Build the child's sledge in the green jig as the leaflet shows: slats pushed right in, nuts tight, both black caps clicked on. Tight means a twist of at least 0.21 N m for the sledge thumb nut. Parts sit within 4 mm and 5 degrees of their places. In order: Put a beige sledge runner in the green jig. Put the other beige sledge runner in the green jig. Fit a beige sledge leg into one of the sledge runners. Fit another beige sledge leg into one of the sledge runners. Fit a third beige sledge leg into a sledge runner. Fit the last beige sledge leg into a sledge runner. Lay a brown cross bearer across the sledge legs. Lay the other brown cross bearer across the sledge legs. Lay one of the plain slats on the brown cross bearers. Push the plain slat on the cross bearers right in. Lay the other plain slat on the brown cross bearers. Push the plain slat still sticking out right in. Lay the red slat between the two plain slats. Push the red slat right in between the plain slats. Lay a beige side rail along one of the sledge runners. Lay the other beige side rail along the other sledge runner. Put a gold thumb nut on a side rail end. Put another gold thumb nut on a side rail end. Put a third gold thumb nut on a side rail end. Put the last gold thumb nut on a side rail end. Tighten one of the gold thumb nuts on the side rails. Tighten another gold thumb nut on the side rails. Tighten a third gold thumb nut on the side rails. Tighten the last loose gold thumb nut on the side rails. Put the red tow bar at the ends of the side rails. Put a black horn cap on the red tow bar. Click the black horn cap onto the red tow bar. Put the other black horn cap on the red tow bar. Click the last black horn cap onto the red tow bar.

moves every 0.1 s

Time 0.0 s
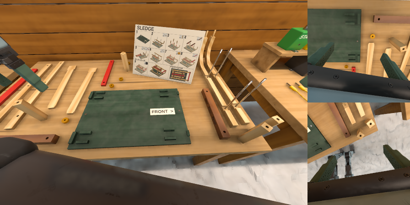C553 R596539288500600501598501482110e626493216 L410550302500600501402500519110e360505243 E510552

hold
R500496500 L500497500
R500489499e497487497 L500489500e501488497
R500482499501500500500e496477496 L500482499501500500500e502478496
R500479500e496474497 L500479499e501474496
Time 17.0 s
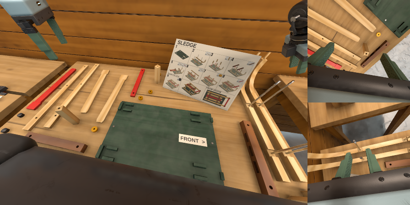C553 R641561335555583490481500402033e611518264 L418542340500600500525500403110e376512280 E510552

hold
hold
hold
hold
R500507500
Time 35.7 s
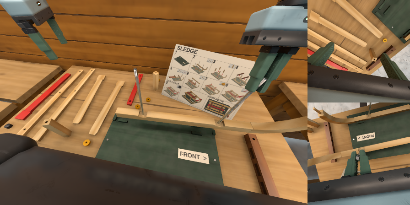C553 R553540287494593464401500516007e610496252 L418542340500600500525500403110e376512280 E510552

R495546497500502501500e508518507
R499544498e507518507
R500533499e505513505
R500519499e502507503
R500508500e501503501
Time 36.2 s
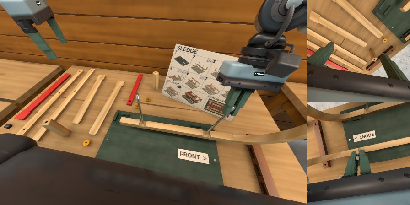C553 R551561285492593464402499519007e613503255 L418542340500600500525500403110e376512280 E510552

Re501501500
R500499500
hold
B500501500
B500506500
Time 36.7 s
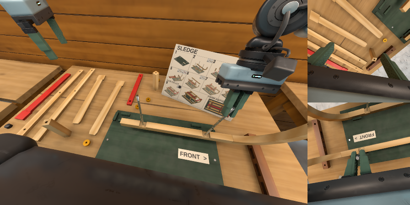C553 R551563285492593464402499519007e613504255 L418542340500600500525500403110e376512280 E510552

B500514500
B499521500
B499524500
B500522500
B500515500
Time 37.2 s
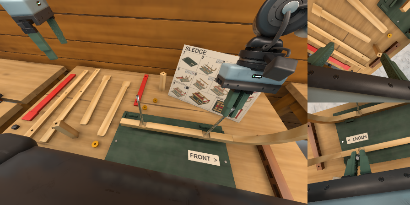C553 R551563285492593464402499519007e613504255 L418542340500600500525500403110e377512280 E510552

B500506500
hold
hold
hold
hold
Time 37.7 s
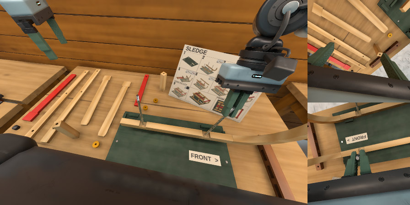C553 R551563285492593464402499519007e613504255 L418542340500600500525500403110e376512280 E510552

hold
hold
hold
R499502506
R498506515
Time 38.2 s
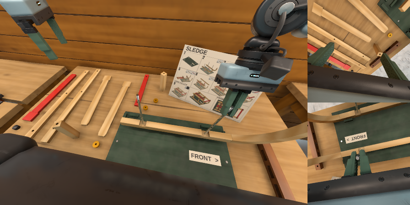C553 R551564287492593464402499519007e612504256 L418542340500600500525500403110e376512280 E510552

R497511525
R496514532
R497513527
R498508518501501500500
R499503508
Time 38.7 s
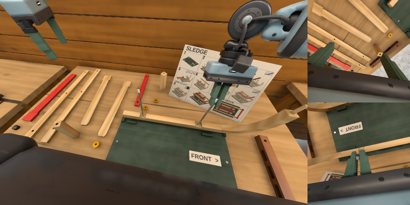C553 R549570300492593465402499520007e606509264 L418542340500600500525500403110e376512280 E510552

hold
R500499500
hold
R500500501
R501506500499500501500
R502513500
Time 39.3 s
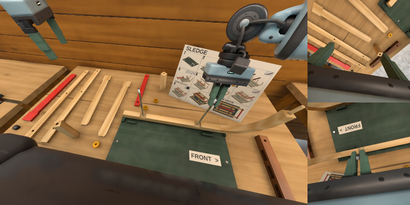C553 R550572300491593464402498520007e606510264 L418542340500600500525500403110e376512280 E510552

R502515500
R501512500
R500509500e498501502
R500507500
hold
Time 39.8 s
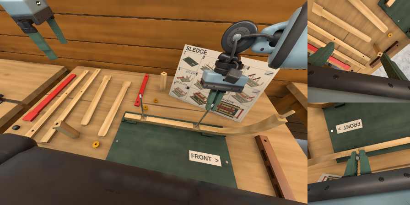C553 R550578300491593464402498520007e607512265 L418542340500600500525500403110e376512280 E510552

hold
R500499500
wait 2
R499502500
R499504500
R498503501
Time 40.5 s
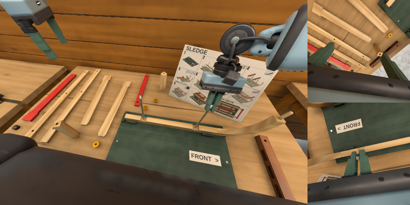C553 R550580300491593464402498520007e607513266 L418542340500600500525500403110e376512280 E510552

R496502501500500500517
hold
hold
hold
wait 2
R500488500 L498504496499496502460
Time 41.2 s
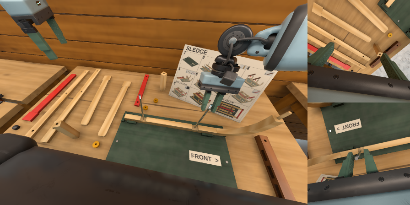C553 R549580301491593464402498520024e606513266 L418542340500600500525500403110e376512280 E510552

R501476500 L495510491499491505460
R509466498502500500500 L492517483497483508460
R518461495504500499500 L489524475495476511467
R528462492506500499500 L487529470493472513500
R535467490507500499500e523486468 L487530468491470512500
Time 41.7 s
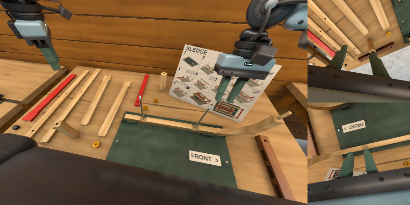C553 R556562299492595470402498520024e611506258 L413553329485598490557500418054e373516277 E510552

R540474489508500498500e525490465 L488530467489469511500
R542480488508500498500e527498464 L488531466487469511500
R545489487508500498500e530511465 L489531466486470509500
R548495487508499498500e531520465 L491530467486469507500
R549499486508500498500 L492529467485469505500
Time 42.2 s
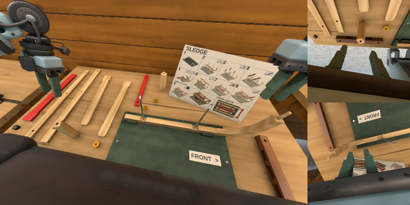C553 R581553292495599486402498519024e627508238 L407571311484589456593499464054e368523274 E510552

R549500486508500499500 L492529467484469504500
R547500487507500498500e522526465 L493527469485471502500e488517484
R543500488507500498500 L495524473487474500500
R532501491505500499500 L497518481490481500500
R519500494503500499500 L498511489494489500500
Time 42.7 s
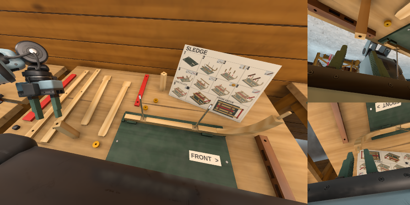C553 R603553285497600499402498520024e638520219 L403584296509574434599499512054e361533266 E510552

R509500498 L499505495497495499500
hold
L500500500500500500500
hold
L500502501
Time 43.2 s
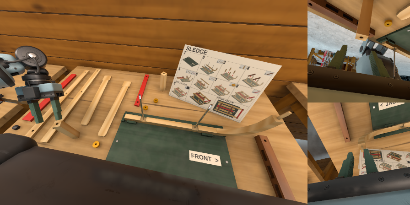C553 R607553284498600500402498519024e638521217 L403586294514571431598499519054e360534265 E510552

L500511500
L501520499500499500500
L501522500
L500521500
L500519500501500500500
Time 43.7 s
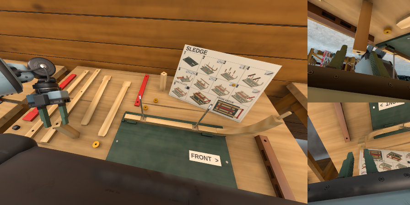C553 R607553284498600500402498519024e638521217 L403596294514571431598499520054e361535266 E510552

L500517500
L500511500
hold
hold
L500499500500500500460
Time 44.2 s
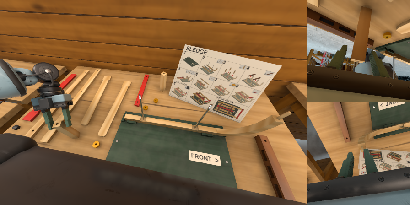C553 R607553284498600500402498519024e638521217 L403600294514572432598499520054e361536267 E510552

L500500500500500500460
L500500500500500500460
L500500500500500500466
hold
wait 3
L503483501500498500500
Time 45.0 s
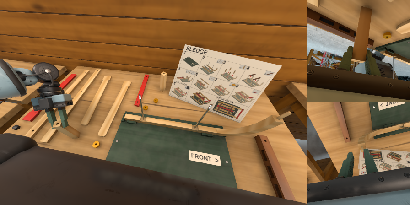C553 R607553284498600500402498519024e638521217 L403600294514572432598499520028e361536267 E510552

L507466501500496500500
L513457502500492500500
L519453504500487500500
L522451505500485500500
L522452505499485500500
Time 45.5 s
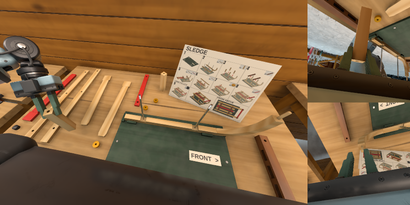C553 R607553284498600500402498519024e638521217 L411577296527572436593499538028e360534263 E510552

L522452504499486500500
L522452505500486500500
L522453505500485500500
L523453505500485500500
L525457506500485500500e505491507
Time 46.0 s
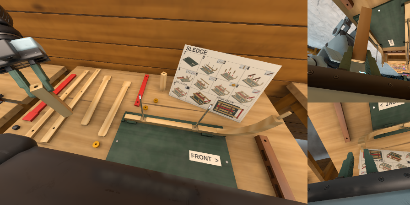C553 R607553284498600500402498519024e638521217 L424550298543572446579499562028e361528264 E510552

L529462507500485499500e506495510
L534471508499485499500
L538479509500485500500
L544488510500486500500
L549495512500486500500
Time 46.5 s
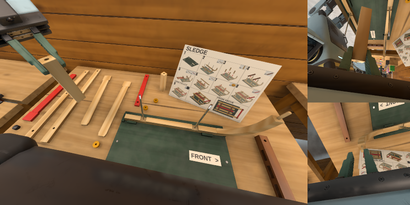C553 R607553284498600500402498519024e638521217 L444536303557572460558499581028e365523270 E510552

L552499513500485499500
L553500513500485499500
L551501512501485500500
L551501512501485500500
L550501512500486500500
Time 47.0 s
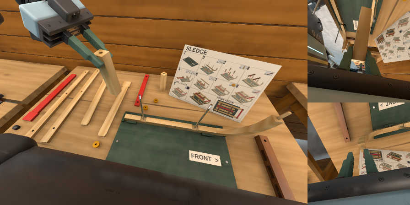C553 R607553284498600500402498519024e638521217 L473535309566572477534499594028e375517280 E510552

L545501512500487500500
L533501509501490500500
L520500505501494500500
L508500502
L501501501500499500500
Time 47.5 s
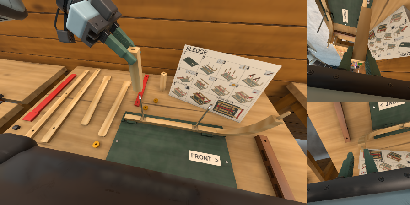C553 R607553284498600500402498519024e638521217 L488535313569572488519498598028e383512286 E510552

L500501501
hold
L500501500
L499508500
L499516501
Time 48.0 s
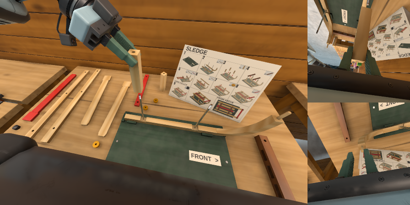C553 R607553284498600500402498519024e638521217 L488538313569572488519499598028e383512286 E510552

L499517501
L500515501
L500511500
L500507500
L500505500
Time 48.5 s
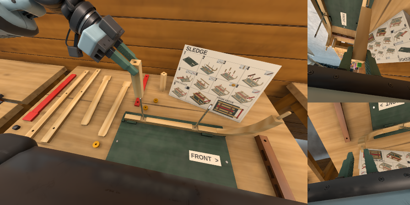C553 R607553284498600500402498519024e638521217 L488544313569572488519499598028e382515287 E510552

L500506500
L500506501500500500500
hold
hold
hold
L501503500
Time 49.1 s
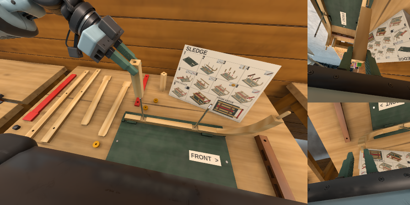C553 R607553284498600500402498519024e638521218 L488544314570571488518498598028e381516287 E510552

L500500500
L500499500
L499498500
L500500500
L500502500
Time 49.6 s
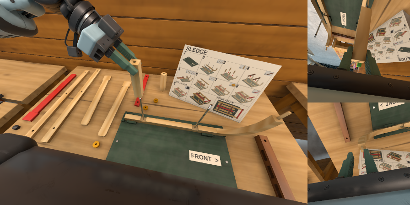C553 R607553284498600500402498519024e638521217 L488544314569571488519498598028e382515287 E510552

L500504500
L500504500
hold
hold
hold
L500506500
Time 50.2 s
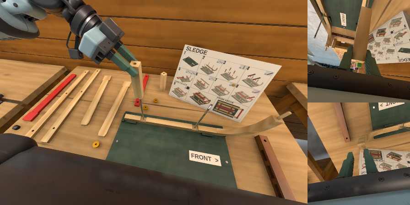C553 R607553284498600500402498519024e638521217 L488545314569571488518498598028e381516287 E510552

L500512500
L500515499
L499514500
L499509500
hold
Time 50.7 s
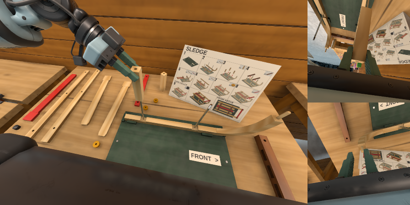C553 R607553284498600500402498519024e638521218 L488549314570570489518498598028e380518287 E510552

hold
hold
L500499499
hold
hold
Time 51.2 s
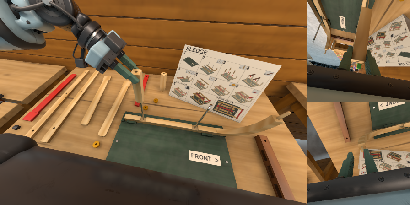C553 R607553284498600500402498519024e638521218 L488551313569572488519498598028e381519287 E510552

L500499500
hold
hold
hold
L500507500
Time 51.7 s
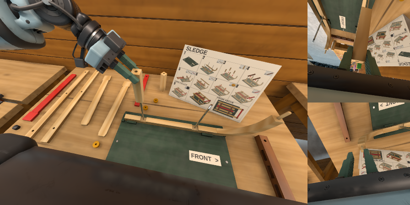C553 R607553284498600500402498519024e638521217 L488551313569571488518498598028e381518287 E510552

L500515500
L500528500
L500539500
L500546500e498515503
L500548500e500515504
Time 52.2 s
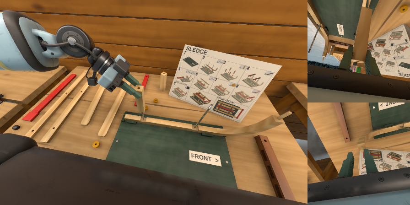C553 R607553284498600500402498519024e638521217 L488571313569571488519498598028e380524288 E510552

L500546500e501517505
L500543500e501516505
L500533500e502511504
L500521500500500499500
L500509500500500498500
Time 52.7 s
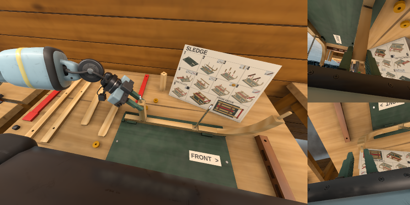C553 R607553284498600500402498519024e638521217 L488589314570571488519498598028e381532291 E510552

L500503500500499498500
L500501500500500501500
L500501500501500504500
L501500500500500501500
L500500500499500497500
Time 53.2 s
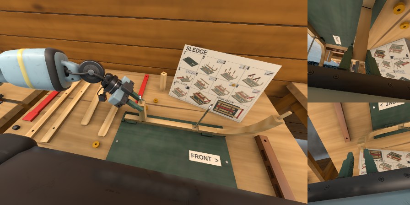C553 R607553284498600500402498519024e638521217 L488590314569571488518498598028e381532291 E510552

L500501500500500500500
L500502500501500504500
L500502500501500502500
L500502500500500499500
hold
